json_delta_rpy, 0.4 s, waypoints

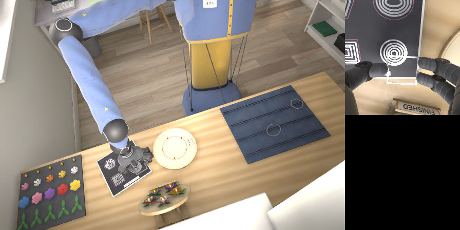R 813 -501 829, -2 1 -100, -45 89 2, 49, tips 0 -36 159, 15 35 162, -15 36 162. Base. Camera 1193 -225 1848, -53 -7 -84, 7 99 -13

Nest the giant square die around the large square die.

{"arm": {"position": {"x": 30.8, "y": -88.4, "z": -10.7}, "rotation": {"roll": -0.6, "pitch": -0.2, "yaw": 2.1}, "grip": 0.23, "thumb": {"thumb_x": 0.0, "thumb_y": 2.8, "thumb_z": -0.9}, "index": {"index_x": 0.0, "index_y": -1.7, "index_z": -0.7}, "middle": {"middle_x": 0.0, "middle_y": -2.9, "middle_z": -0.3}}}
